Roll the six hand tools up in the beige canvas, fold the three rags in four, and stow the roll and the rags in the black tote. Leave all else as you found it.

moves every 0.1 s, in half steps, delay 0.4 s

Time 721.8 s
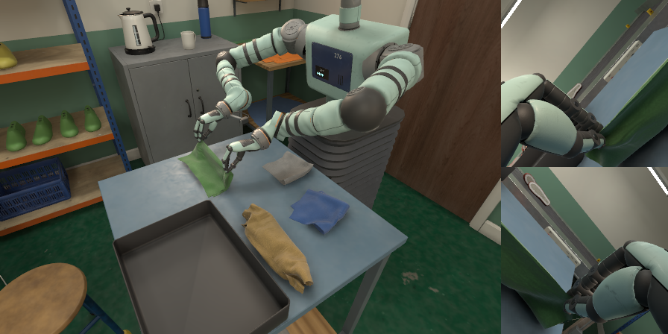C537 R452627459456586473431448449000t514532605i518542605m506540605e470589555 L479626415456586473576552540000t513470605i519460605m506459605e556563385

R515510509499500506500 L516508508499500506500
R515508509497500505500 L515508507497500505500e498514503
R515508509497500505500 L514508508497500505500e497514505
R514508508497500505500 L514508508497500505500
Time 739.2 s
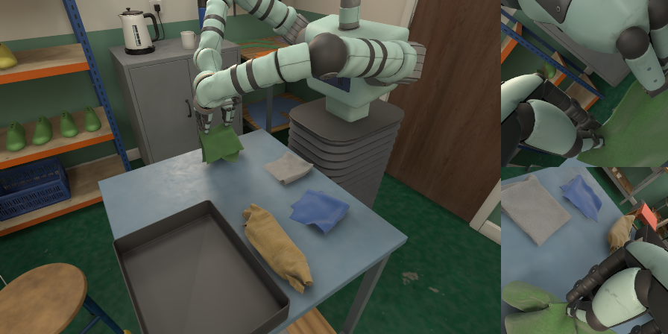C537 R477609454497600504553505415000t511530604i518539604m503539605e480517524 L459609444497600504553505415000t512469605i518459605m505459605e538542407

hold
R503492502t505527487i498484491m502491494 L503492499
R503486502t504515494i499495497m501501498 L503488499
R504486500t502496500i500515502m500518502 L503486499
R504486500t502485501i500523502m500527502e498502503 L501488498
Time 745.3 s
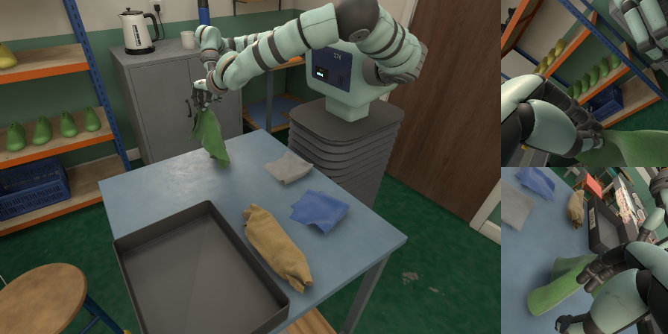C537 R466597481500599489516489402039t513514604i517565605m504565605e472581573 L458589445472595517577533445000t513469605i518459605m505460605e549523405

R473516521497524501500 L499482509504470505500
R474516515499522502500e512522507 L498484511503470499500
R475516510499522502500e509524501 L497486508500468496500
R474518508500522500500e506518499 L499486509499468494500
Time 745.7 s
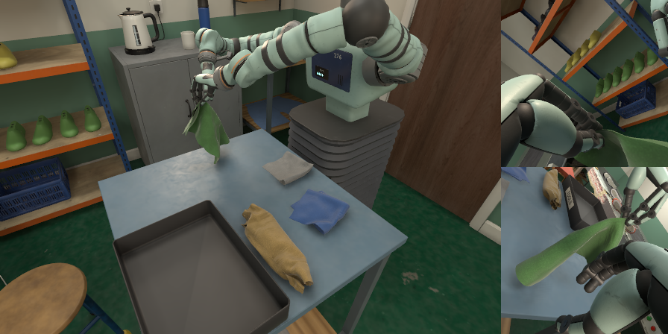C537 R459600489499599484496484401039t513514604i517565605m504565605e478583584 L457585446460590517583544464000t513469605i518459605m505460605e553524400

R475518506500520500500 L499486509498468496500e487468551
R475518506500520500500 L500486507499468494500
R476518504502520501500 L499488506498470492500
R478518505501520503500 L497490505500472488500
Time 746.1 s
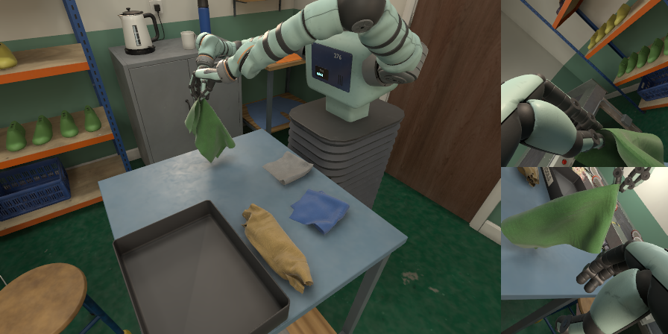C537 R452604492496598483479482404039t513514604i517565605m504565605e481587588 L456582448458590508589543486000t513469605i518459605m505460605e551518406

R480516506499518502500e504520493 L497490505502476485500
R481516505500516500500e506530487 L497492508503478480500e488488554
R483518504502514501500e506530487 L496494507503480476500e484506530
R485516502502514501500 L495494504506482475500e480520509
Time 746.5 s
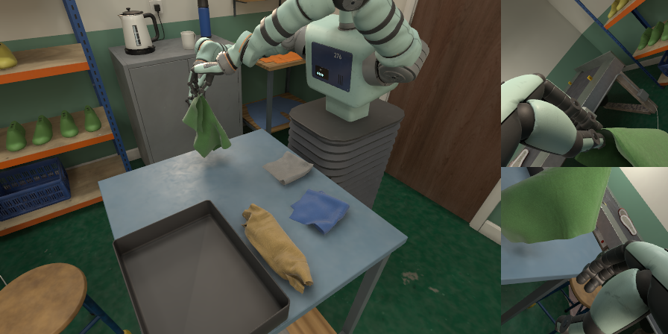C537 R446609494494599484464483408039t513514604i517565605m504565605e482589588 L455580449462593498592538506000t513469605i518459605m505460605e549511418

R487516502500512500500 L498496503506482475500
R487512502499512502500e507520493 L500498504506484478500
R491508504499510502500e507522488 L501498506506490483500
R496506502500506500500e505518489 L501496503503492488500
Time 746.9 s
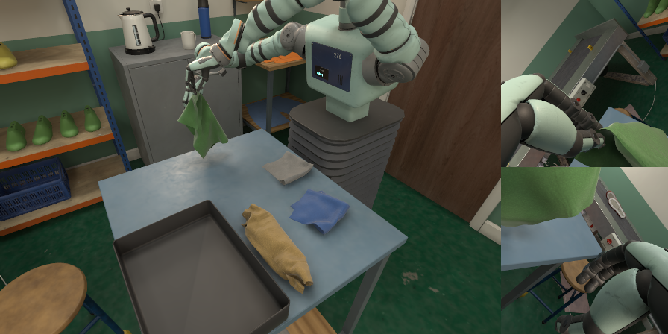C537 R441613495492599485454483413039t513514604i517565605m504565605e484594586 L454579451478597495595523522000t513469605i518459605m505460605e547508429

R500502500e501512491
Re500506493 L503498499501498498500
hold
hold
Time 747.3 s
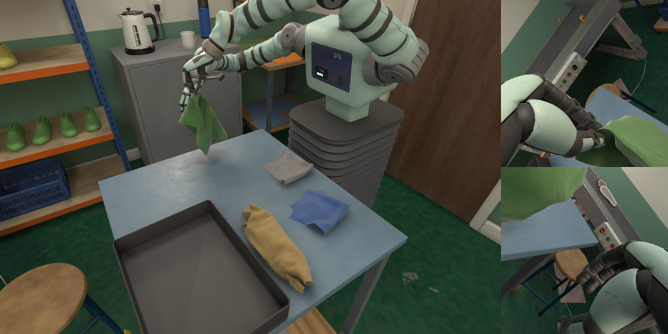C537 R438617495491598485447482417039t513514604i517565605m504565605e485598585 L453579452493600498594507533000t513469605i518459605m505460605e543512430

hold
hold
hold
L504496498
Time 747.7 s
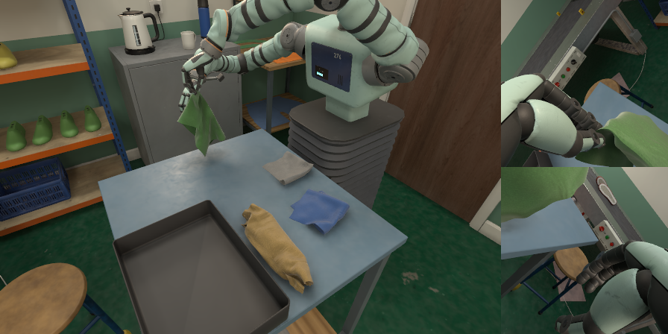C537 R438617495491598485446483417039t513514604i517565605m504565605e486600584 L453579452495600498594505534000t513469605i518459605m505460605e543513431

hold
hold
hold
hold
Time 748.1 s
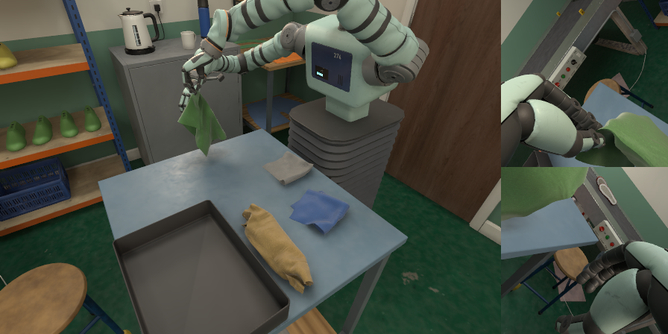C537 R438617495491598485446483417039t513514604i517565605m504565605e486600584 L453579452495600498594505534000t513469605i518459605m505460605e542513431

hold
hold
hold
hold
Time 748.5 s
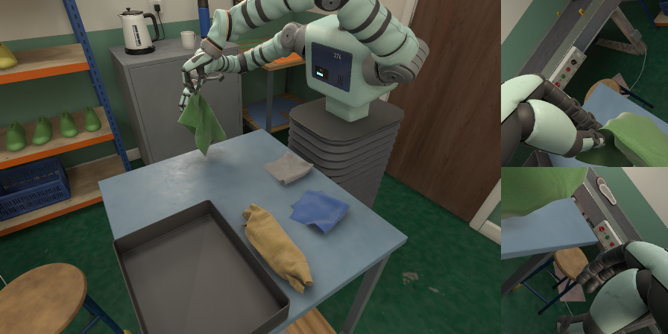C537 R438617495491598485446482417039t513514604i517565605m504565605e486600584 L453579452495600498594505534000t513469605i518459605m505460605e543513431

hold
hold
hold
hold
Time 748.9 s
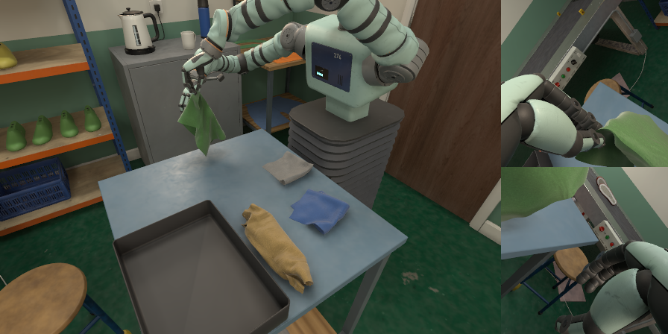C537 R438617495491598485446482417039t513514604i517565605m504565605e486600584 L453579452495600498594505534000t513469605i518459605m505460605e543513431

hold
hold
hold
hold
hold
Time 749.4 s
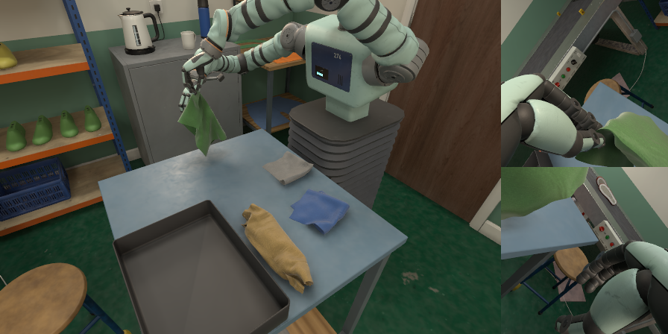C537 R438617495491598485446482417039t513514604i517565605m504565605e486600584 L453579452495600498594505534000t513469605i518459605m505460605e543513431

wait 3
L504506498
L505514496501500498500
L506518494
L507520493
L510520492501500498500
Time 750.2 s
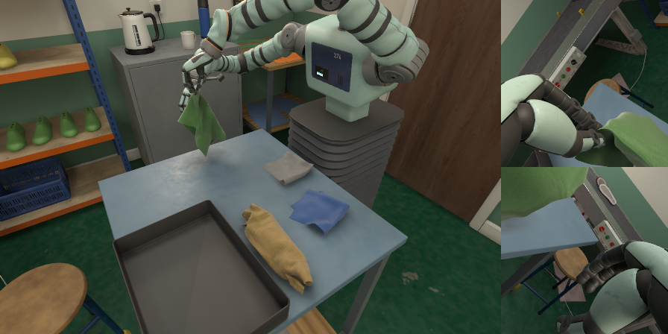C537 R438617495491598485446482417039t513514604i517565605m504565605e486600584 L453579452495600498594505534000t513469605i518459605m505460605e543513431

L512518489
L513516482
L515514479498498499500
L515512479
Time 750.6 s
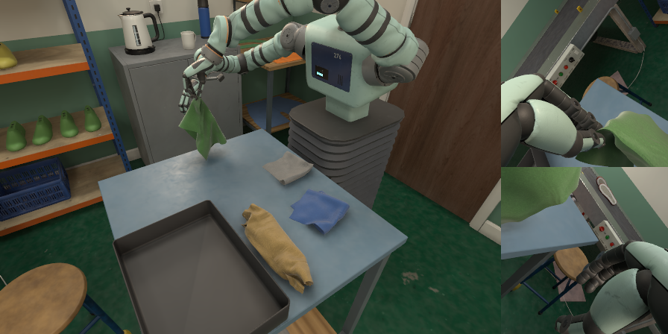C537 R438617495491598485446482417039t513514604i517565605m504565605e486600584 L454584451496600499594504534000t513469605i518459605m505460605e542514430

L515510479501498498500
L515512479
L515512479
L517512480
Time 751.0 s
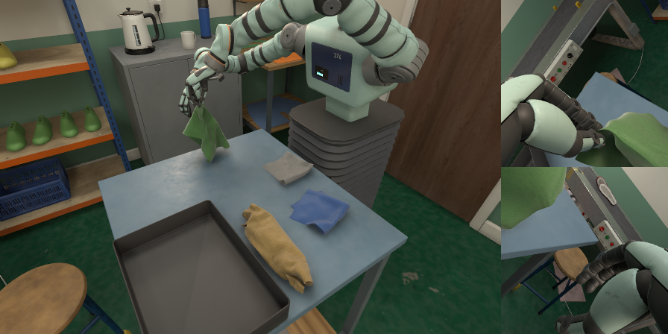C537 R438617495491598485446482417039t513514604i517565605m504565605e486600584 L456588447497600499594503535000t513469605i518459605m505460605e542514428

L517512480501498498500
L515512479
L515512479
L515512479
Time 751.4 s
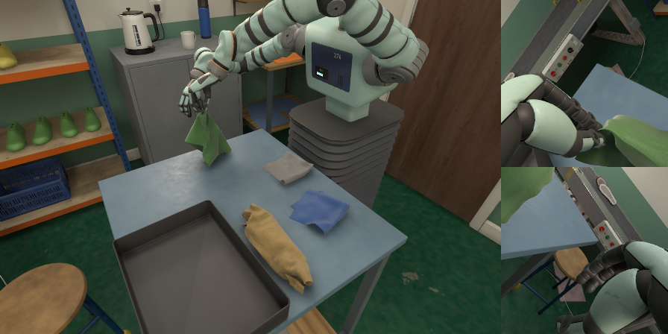C537 R438617495491598485446482417039t513514604i517565605m504565605e486600584 L459592443498600499593502535000t513469605i518459605m505460605e543514424

L515512479499498497500
L515512479
L516514482
L516514482
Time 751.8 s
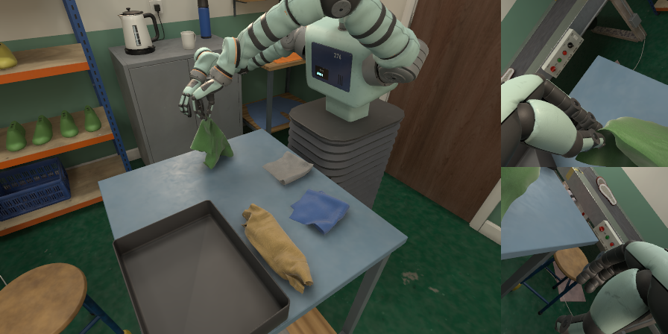C537 R438617495491598485446482417039t513514604i517565605m504565605e486600584 L462595438499600500593501536000t513469605i518459605m505460605e545515421

L515514479
L515514479e502520471
L514514481
L514514481
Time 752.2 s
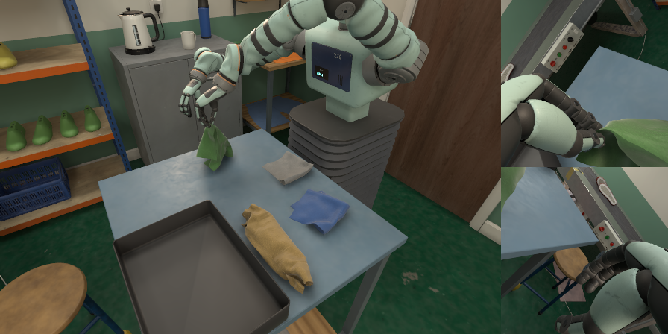C537 R438617495491598485446482417039t513514604i517565605m504565605e486600584 L464599434500600499593500537000t513469605i518459605m505460605e545515418

L516514482
L514514481
L514516481
L514516481e505516477
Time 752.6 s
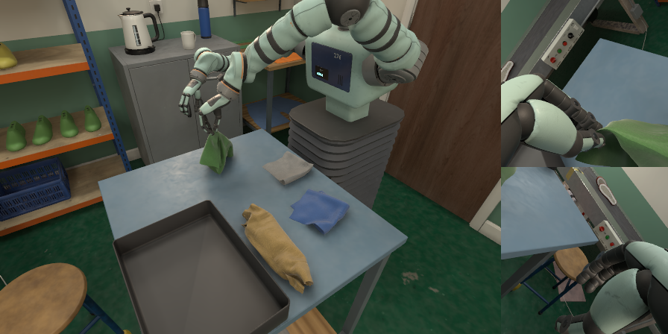C537 R438617495491598485446482417039t513514604i517565605m504565605e486600584 L467602430500600499593500537000t513469605i518459605m505460605e547517413

L514514481e504528467
L514516481
L514516481
L516516482
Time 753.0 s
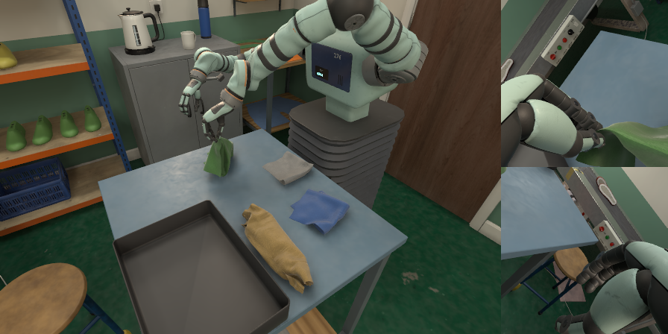C537 R438617496491598485446482417039t513514604i517565605m504565605e486600584 L470606425500600499593500537000t513469605i518459605m505460605e548519410

L515514483
L513514482
L514516481
L514516481
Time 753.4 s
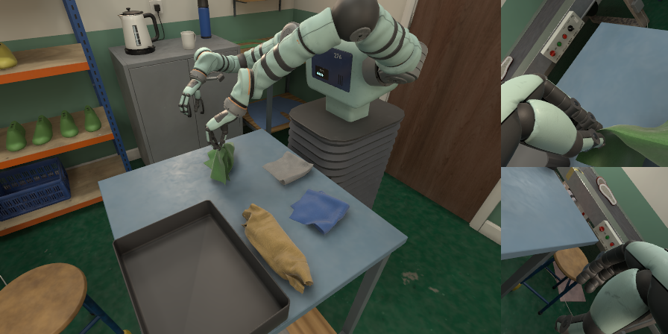C537 R438617495491598485446483417039t513514604i517565605m504565605e486600584 L472610421500600499593500537000t513469605i518459605m505460605e549523404

L514514481
L513512482
L512510489
L509504494
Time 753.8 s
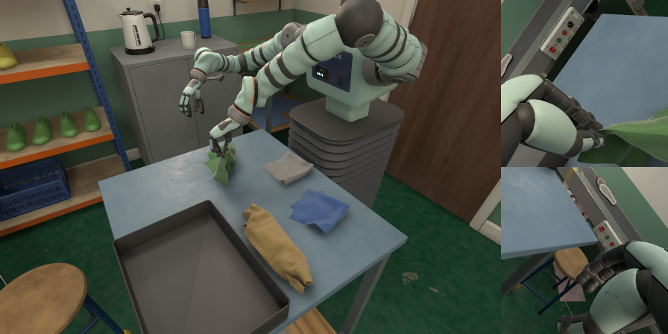C537 R438617495491598485446482417039t513514604i517565605m504565605e486600584 L475615417500600499593500537000t513469605i518459605m505460605e551526400

hold
hold
hold
hold
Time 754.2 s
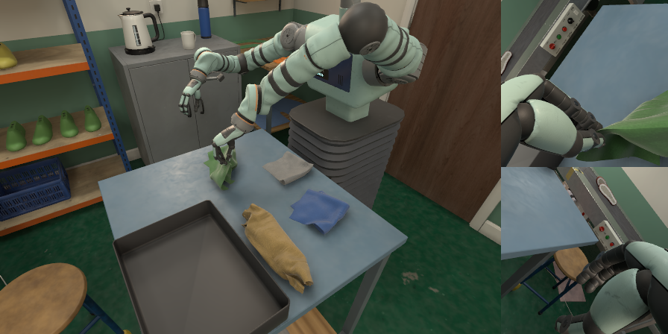C537 R438617495491598485446482417039t513514604i517565605m504565605e486600584 L477618414500600499593500537000t513469605i518459605m505460605e552527398

R504498493499498502500
R507500485496494502500
R509502477493488503500
R513504471491484504500
R516506463488480504500
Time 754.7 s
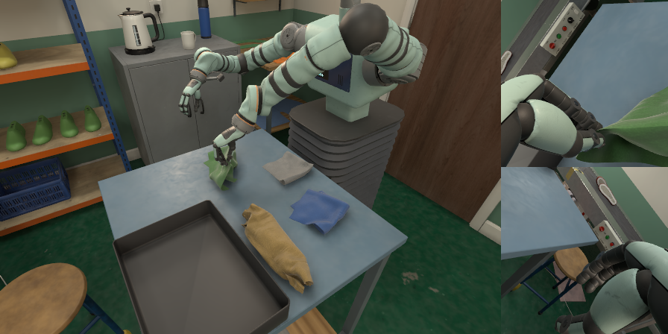C537 R438617495490598485447482417039t513514604i517565605m504565605e486600584 L477618413500600499593500537000t513469605i518459605m505460605e552527398

R518508455487476506500
R520510449486474508500
R519512446484474507500
R520512444485474505500
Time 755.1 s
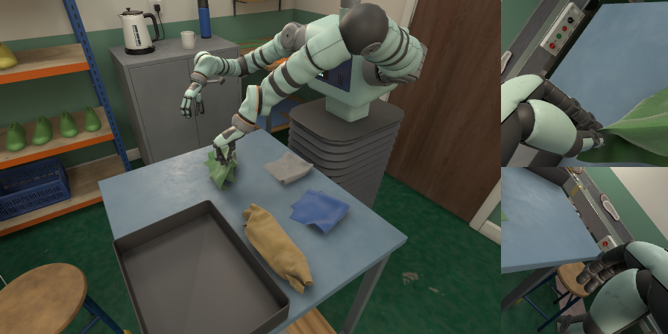C537 R440619490490597479456476414039t513514604i517565605m504565605e486603582 L477618413500600499593500537000t513469605i518459605m505460605e552527398

R522510441486474503500
R526508436487474502500
R527508434489476503500
R526508431489476503500
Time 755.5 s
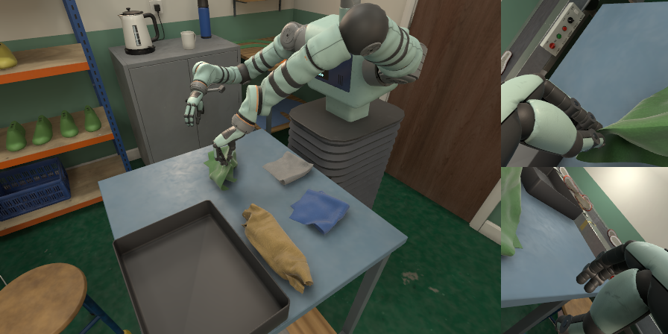C537 R444622478491594466475465410039t513514604i517565605m504565605e487609575 L477618413500600499593500537000t513469605i518459605m505460605e552527398

R526508431488476500500
R524508435488478500500
R523508439490478501500
R520506449493482500500
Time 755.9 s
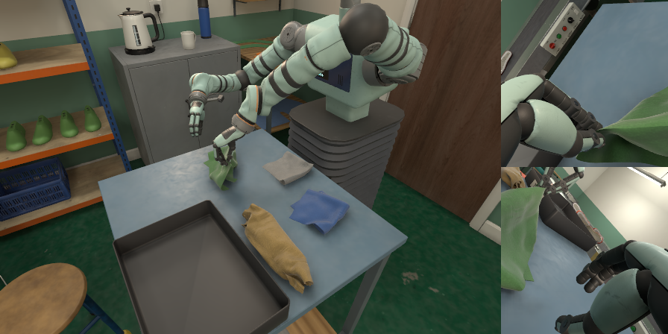C537 R449624463497590457493457410039t513514604i517565605m504565605e486613565 L477618413500600499593500537000t513469605i518459605m505460605e552527398

R516504458494486501500
R513502471494490501500
R511500483497494501500
R505496491
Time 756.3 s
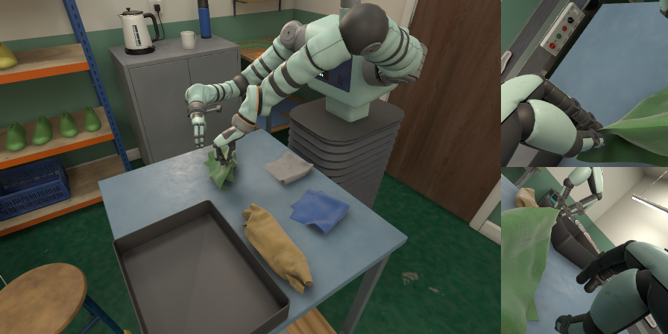C537 R454627448505586450509450414039t513514604i517565605m504565605e485614552 L477618413500600499593500537000t513469605i518459605m505460605e552527398

hold
hold
hold
R504506498500498500500
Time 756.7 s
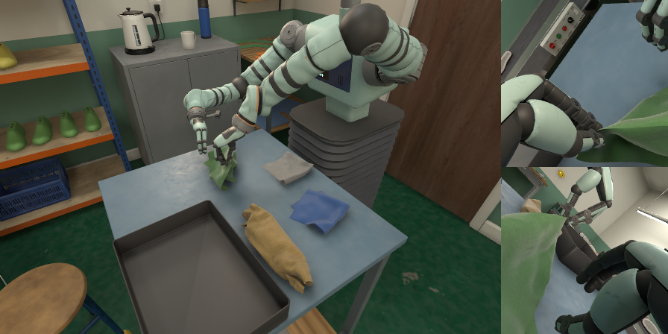C537 R456628442509585448515447416039t513514604i517565605m504565605e485614545 L477618413500600499593500537000t513469605i518459605m505460605e552527398

R508514495500496500500
R509516494500496500500
R508518491500496500500
R509516494
R507512497
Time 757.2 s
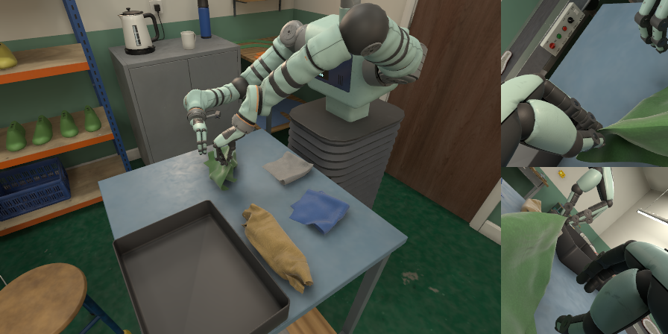C537 R456628442509585448515447416039t513514604i517565605m504565605e485614545 L477618413500600499593500537000t513469605i518459605m505460605e552527398

R503510499
R503510499
R504510500
R504508500
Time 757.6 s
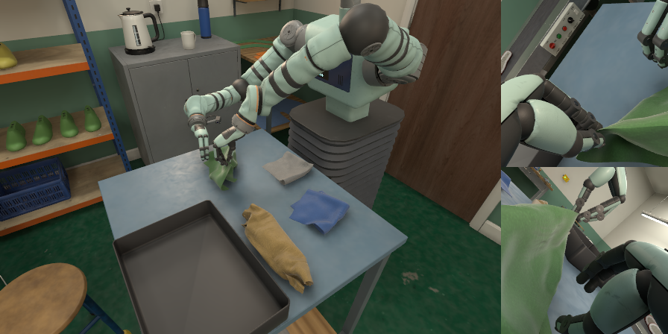C537 R458633440511585448517447417039t513514604i517565605m504565605e486615543 L477618413500600499593500537000t513469605i518459605m505460605e552527398

hold
R502502501
Rt500498500
R503500499t500497500
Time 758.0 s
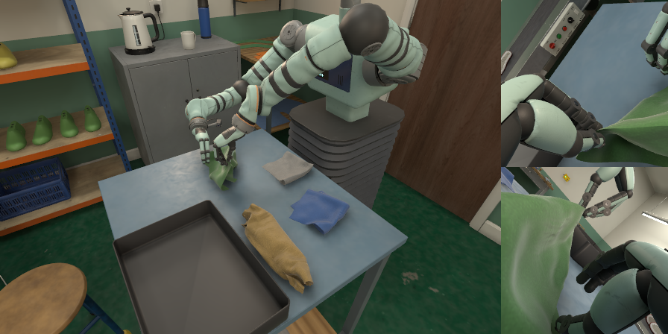C537 R458636440510585448517447417038t513514604i517565605m504565605e487616542 L477618413500600499593500537000t513469605i518459605m505460605e552527398

R501500498t500496501
R494498499t500495501
R487498499
R479500499498504499500t499494501
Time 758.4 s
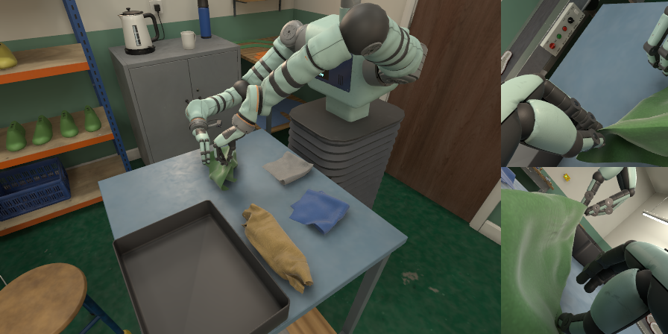C537 R458636440510585448517447417036t513517604i517565605m504565605e487616542 L477618413500600499593500537000t513469605i518459605m505460605e552527398

R475500499
R472500499500504500500t498493500
R472500499500504500500
R472500499499506502500t497492500
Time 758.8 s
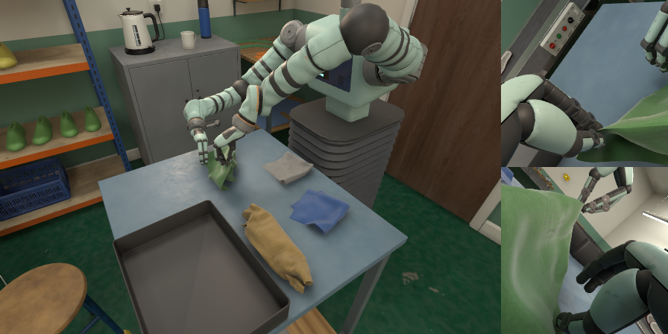C537 R456636440510585448517447417036t514516604i517565605m504565605e486615541 L477618413500600499593500537000t513469605i518459605m505460605e552527398

R472500497501506503500
R473500495t497492500
R473502495500504500500
R474502493500506500500t496492500
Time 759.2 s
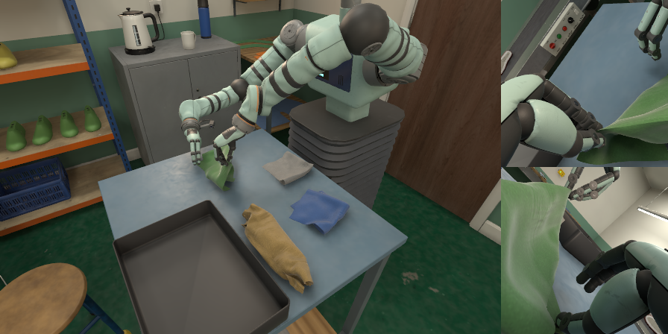C537 R450636440509585448514447416036t514516604i517565605m504565605e485614539 L477618413500600499593500537000t513469605i518459605m505460605e552527398

R475502491500506500500t496492501
R473502490499506502500
R474502489499506502500
R475502487499506502500 L500498500
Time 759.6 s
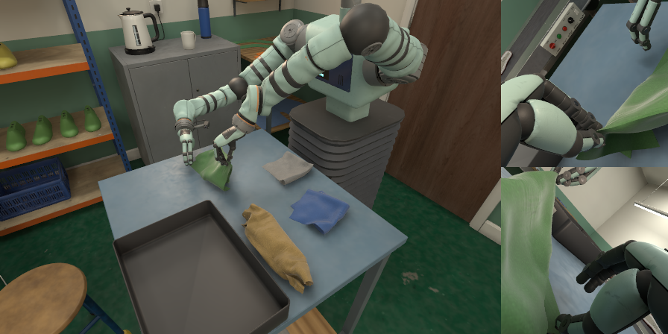C537 R443636438507585448511447416038t514515604i517565605m504565605e483610535 L477618413500600499593500537000t513469605i518459605m505460605e552527398

R475504487500508500500
R475504487500508500500t496492500
R478504486499506502500
R480504487499504502500
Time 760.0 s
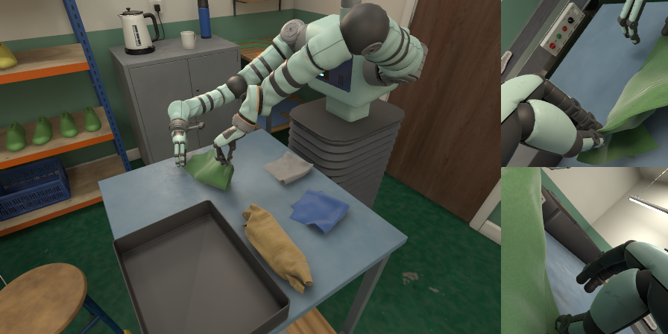C537 R438636436505585447508447416038t513514605i517565605m504565605e482608531 L478618413500600499593500537000t513469605i518459605m505460605e552527398

R484504492500504500500
R493504496
R498504499
hold
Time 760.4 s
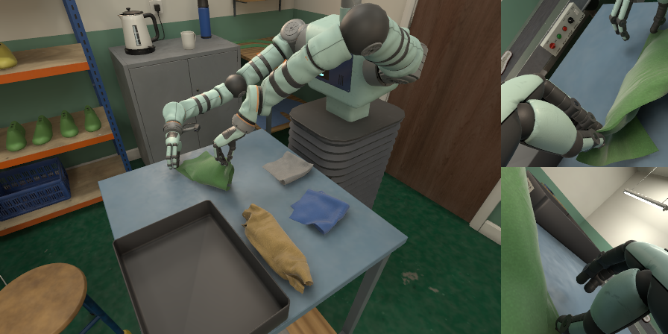C537 R432636433503585447504447415038t512514605i517565605m504565605e481604526 L477618413500600499593500537000t513469605i518459605m505460605e552528398

Rt497491500
R502504501499500502500
hold
L499496502
L496490507
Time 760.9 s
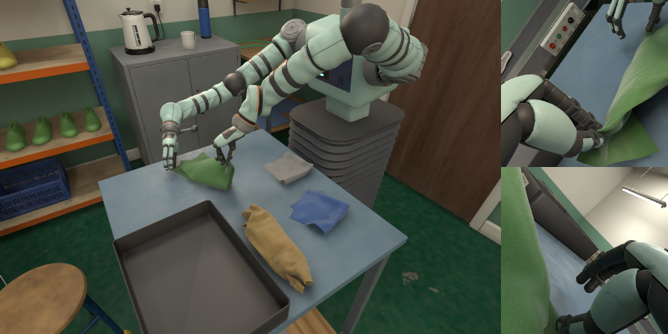C537 R431636432502585447503447415038t512514605i517565605m504565605e480602523 L477618413500600499593500537000t513469605i518459605m505460605e552528398

L494482510
L492476514
Rt497492499 L489472517
L488472519
L487472518
L488472519e493486519
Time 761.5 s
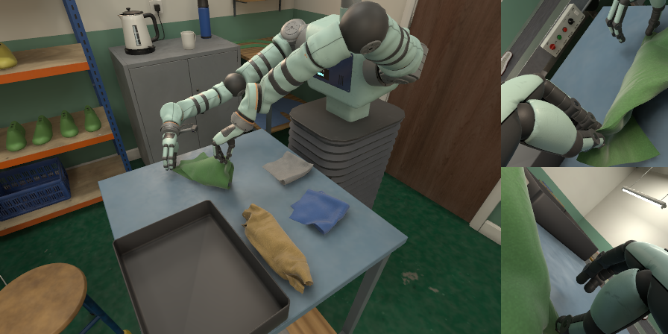C537 R431636432502585447503447415039t512514605i517565605m504565605e480602523 L477616414500600499593500537000t513469605i518459605m505460605e552526399

L488472519e492486521
Rt498492501 L488474519
L487474520
L486476519501500503500
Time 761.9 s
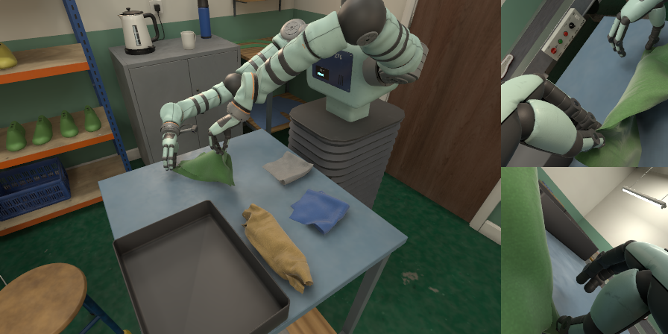C537 R430636432502585447503447415039t512514604i517565605m504565605e480602523 L474611418500600499593500537000t513469605i518459605m505460605e551523402

L486478519
L486478522499502502500
L486476522499502502500
L485478521499502502500
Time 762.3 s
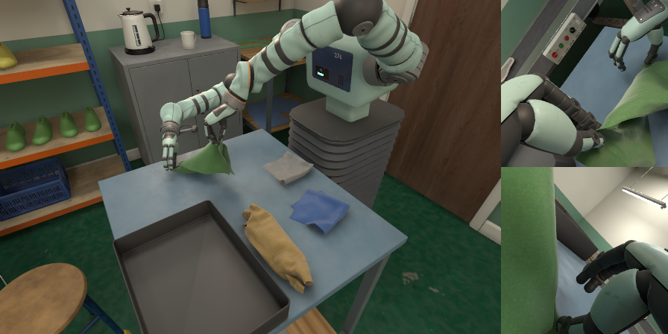C537 R430636432502585447503447415039t512514604i517565605m504565605e480602523 L471605422500600499593500537000t513469605i518459605m505460605e550520406

L485480521501502503500
L485478521500502504500
L485478521
L486478522499502502500
